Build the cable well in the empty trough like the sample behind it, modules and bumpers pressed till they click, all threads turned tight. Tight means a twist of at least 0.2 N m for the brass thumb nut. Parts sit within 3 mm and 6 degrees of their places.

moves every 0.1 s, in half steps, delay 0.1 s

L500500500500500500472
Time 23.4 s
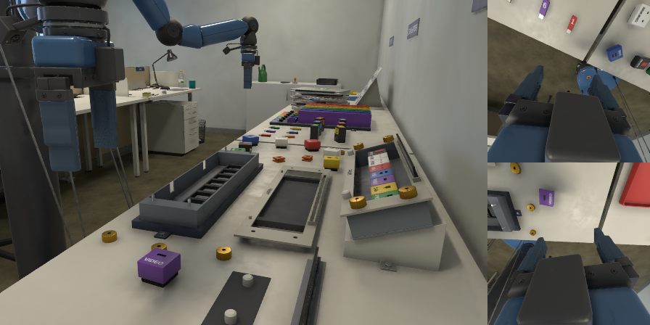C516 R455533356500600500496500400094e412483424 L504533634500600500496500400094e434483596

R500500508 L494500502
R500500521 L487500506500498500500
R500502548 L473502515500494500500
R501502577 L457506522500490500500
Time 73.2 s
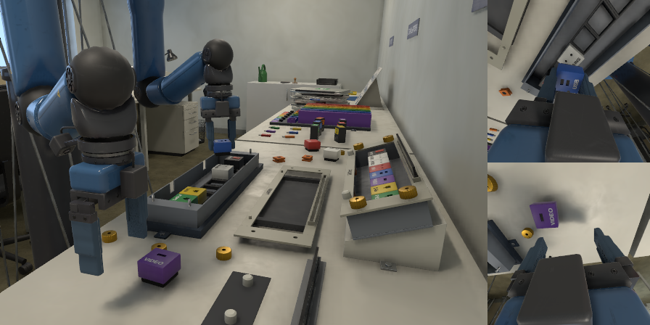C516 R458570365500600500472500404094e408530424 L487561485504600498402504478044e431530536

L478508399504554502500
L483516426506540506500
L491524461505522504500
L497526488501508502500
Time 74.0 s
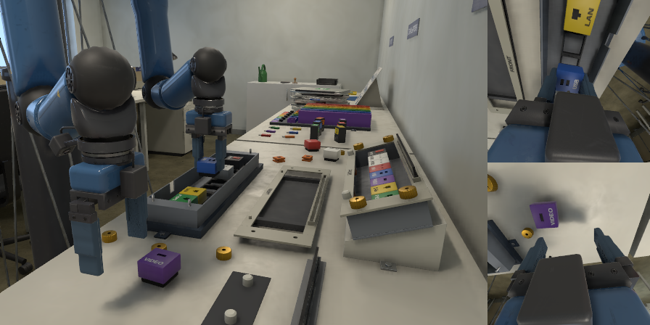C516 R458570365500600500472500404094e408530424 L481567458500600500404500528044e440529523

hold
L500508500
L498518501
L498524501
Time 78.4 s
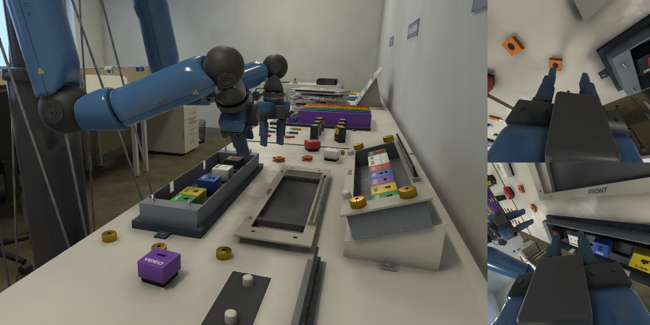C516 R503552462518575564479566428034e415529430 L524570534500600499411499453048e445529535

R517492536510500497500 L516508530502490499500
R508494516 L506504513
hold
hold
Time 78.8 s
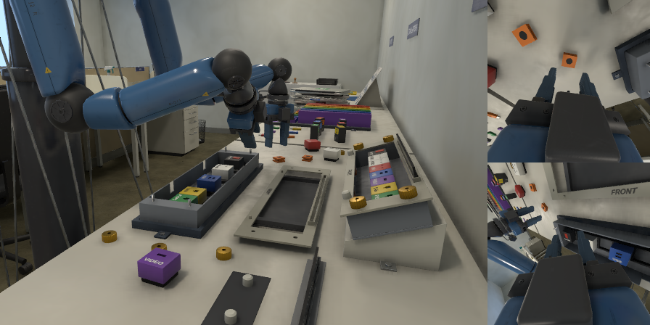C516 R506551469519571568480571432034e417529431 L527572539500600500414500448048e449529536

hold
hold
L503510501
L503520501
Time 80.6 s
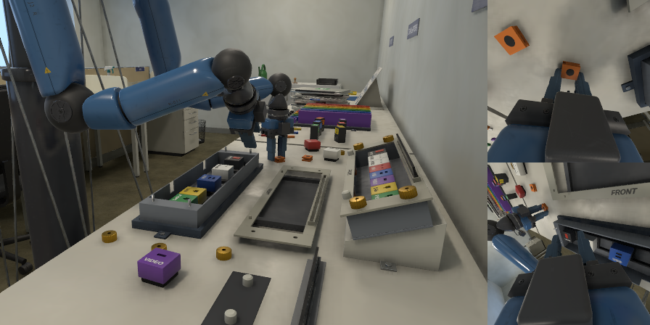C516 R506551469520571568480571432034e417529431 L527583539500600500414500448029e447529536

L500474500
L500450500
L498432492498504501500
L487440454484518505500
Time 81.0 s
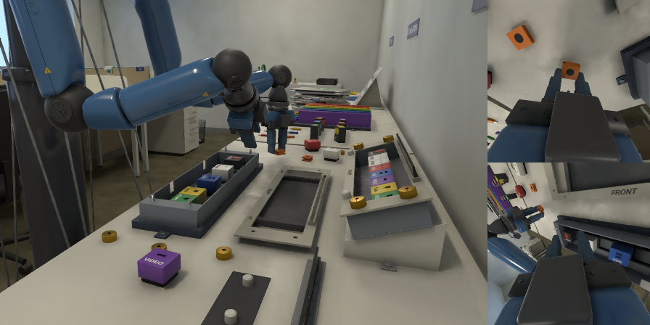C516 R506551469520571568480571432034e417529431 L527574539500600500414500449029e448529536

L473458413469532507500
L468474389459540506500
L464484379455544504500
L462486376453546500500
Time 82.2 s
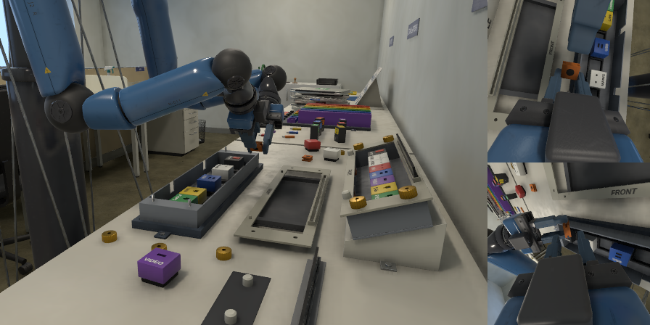C516 R506551469520571568480571432034e417529431 L509561478480572434404499527029e443530533

L498500497497502499500
hold
hold
hold
R500506504
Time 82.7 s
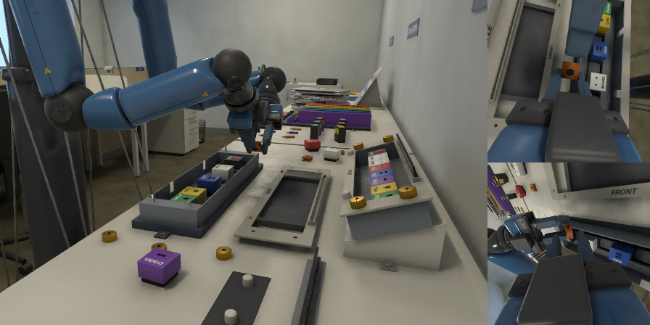C516 R506551469520571568480571432034e417529431 L509561477480571432404500528029e443530533

R503512512
R507520519500502500500
R509524523500502500492
R505522520
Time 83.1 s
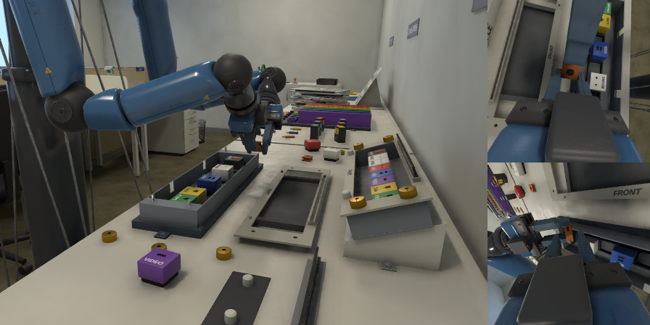C516 R507553471520571568480571432034e417529432 L509561477480571432404500528029e443530533

R504514514
R501506506
hold
hold
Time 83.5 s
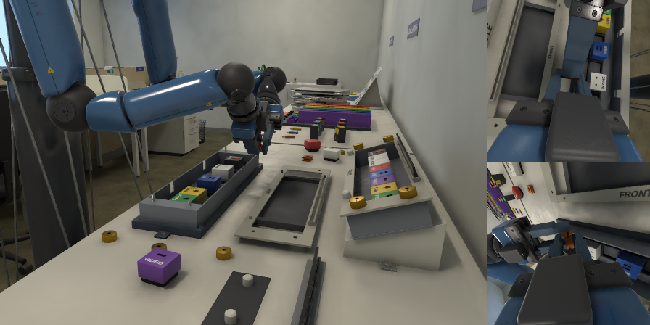C516 R508557475520571568480571432026e418529432 L509561477480571432404500528029e443530533

R500500500500500500483
hold
hold
hold
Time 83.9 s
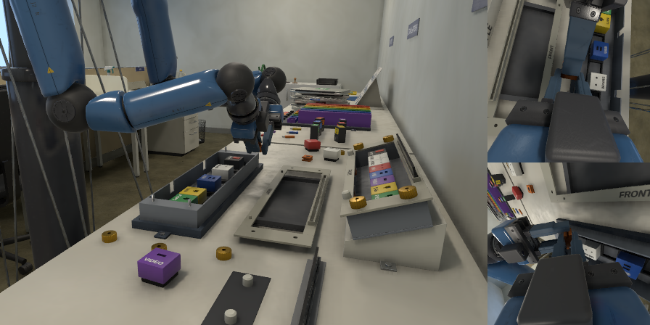C516 R508557475520571568480571432013e418529432 L509561477480571432404500528029e443530533

hold
hold
L500498500500500500513
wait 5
R498494497 L500494504
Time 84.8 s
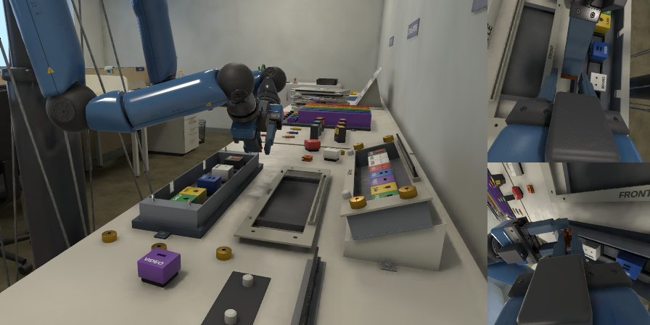C516 R508557475520571568480571432013e418529432 L509560477480571432404500528042e443530533

R496486489 L503486512
R489480481496496498500 L511478526503498501500
R479474480488488491500 L522474540507494503500
R466484495475472482500 L539486556515484510524
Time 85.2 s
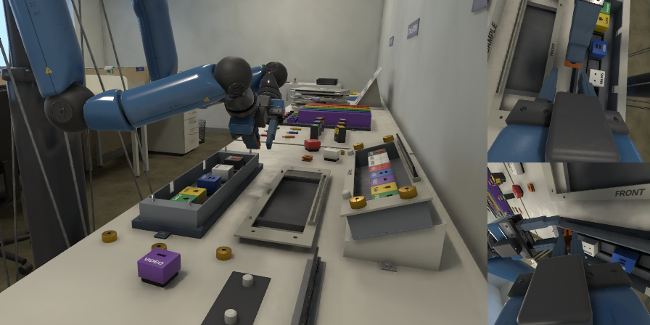C516 R506554472520572567483569430013e417529432 L511557481480572433404499527042e444529533

R454502521463452473500 L562506568526472517500
R448514538454438470500 L580520578534462522500
R447518544449432470500 L589526586540456523500
R444520543451428476500 L594528590543452521500
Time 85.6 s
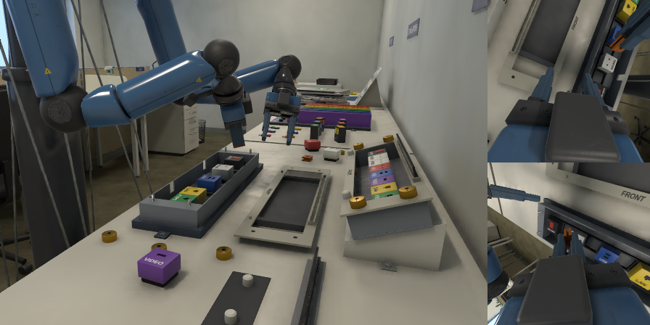C516 R496554477514586549526544414013e414529433 L525559497484582445402482502064e454527534

R441518542454424481500 L595528592543448516500
R440516541455422487500 L595526592542446512500
R442516540456420494500 L595526592540444508500
R448516538461426498500 L594524593541444506500
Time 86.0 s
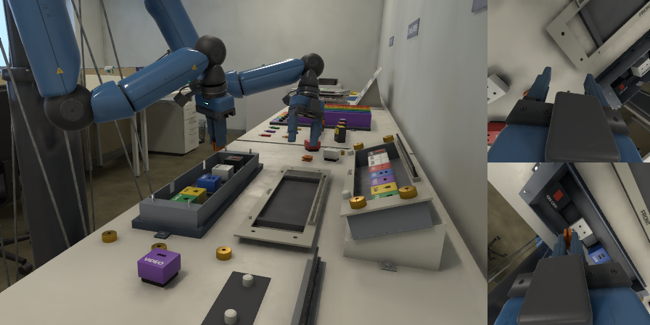C516 R485558485507597524571512431013e414529438 L544564515490593465410476463066e471522535

R457516533469438500500 L594524593539444502500
R471518522480456502500 L587522583534448498500
R486524508490480503500 L572518569527456495500
R496520500498496504500 L553512550522468494500
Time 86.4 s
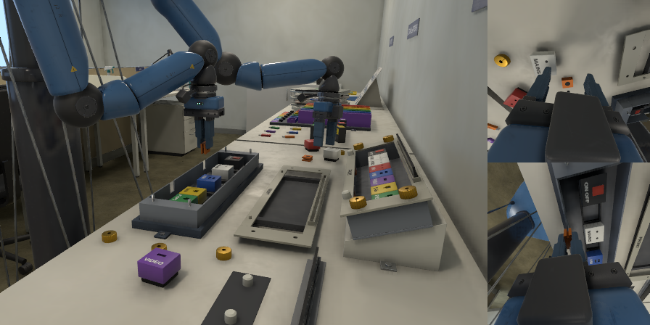C516 R475563492501600501596499472013e416529443 L566570537497600491439491422066e486512538

L533508531514478496500
L518504515507488496500
R500500500 L507500508
hold
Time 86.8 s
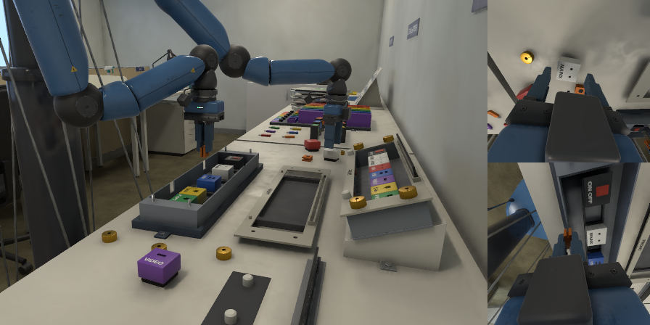C516 R475565492500600500596500472013e416529443 L573571543500600500450500413066e493507539

hold
hold
L501500497
hold
hold
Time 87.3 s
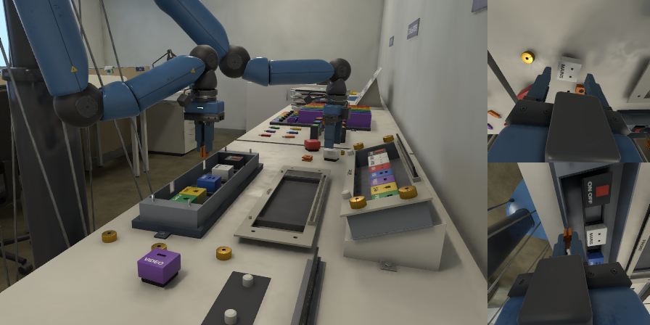C516 R475565492500600500596500472013e416529443 L573571543500600500450500413066e493507539

hold
R497506490 L500506500
R495510484499500498500 L500516500
R497510490 L500526500
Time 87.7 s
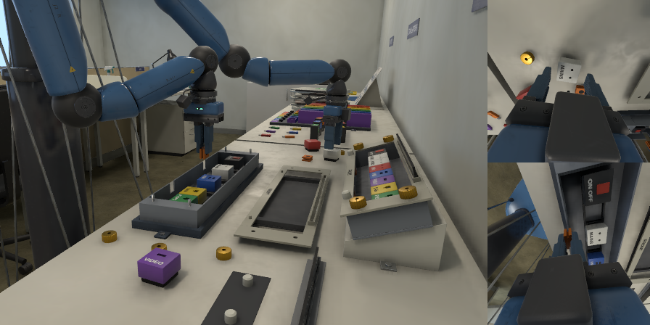C516 R474566491500600500596500472013e415529442 L573573543500600500450500413066e493507539

R500510500 L500532500501500502487
R500510504 L500528500
R500508504 L502518499500500500460
R501506502 L500508500499500498460
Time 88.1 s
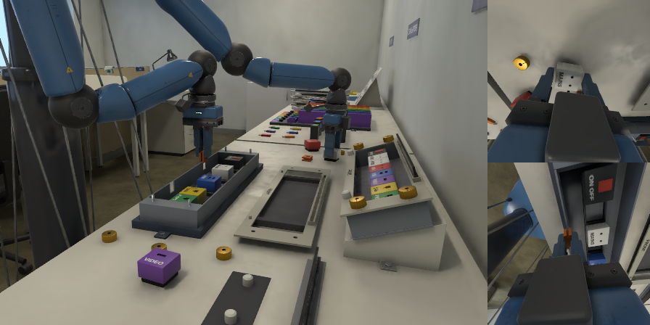C516 R474568490500600500596500472013e414529442 L573579543499600500450500413049e495505539

R500506500 L498502501499500498460
L498502501500500500490
R500508500 L500502500501500502490
L500502500500500500490
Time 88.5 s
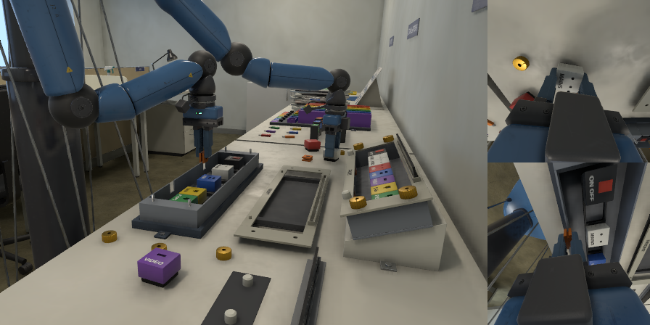C516 R474568490501600500596499472013e414529442 L573579543500600500450500413044e495505539

hold
L500502500500500500500
hold
hold
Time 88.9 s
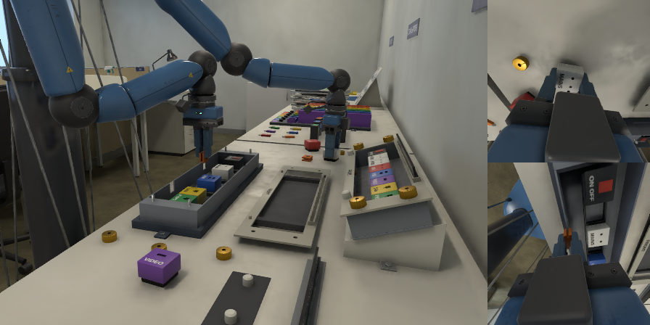C516 R474568490501600500596499472013e414529442 L573579543500600500450500413044e494505539

hold
R500500500
R500496500
R500494500
R501496502
R501502502
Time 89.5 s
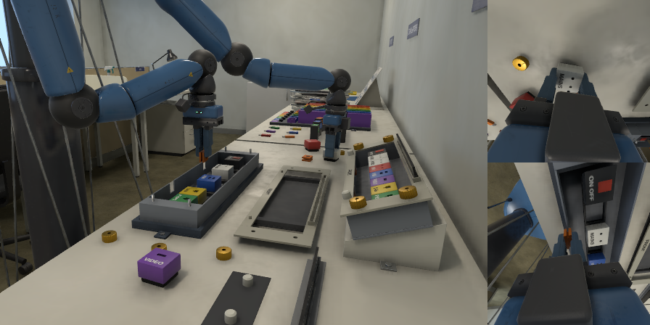C516 R474567490500600500596500472013e414529442 L573579543499600500450500413044e495505539

R500506500
R500506500
R500506500
hold
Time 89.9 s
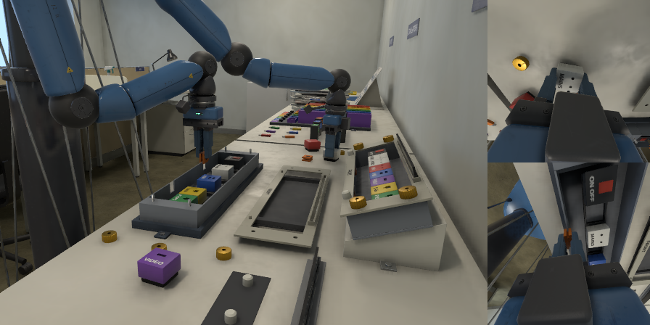C516 R474569491500600500596500472013e414529442 L573579543499600500450500413044e495505539

hold
hold
R500510500
R500522500
R500524500
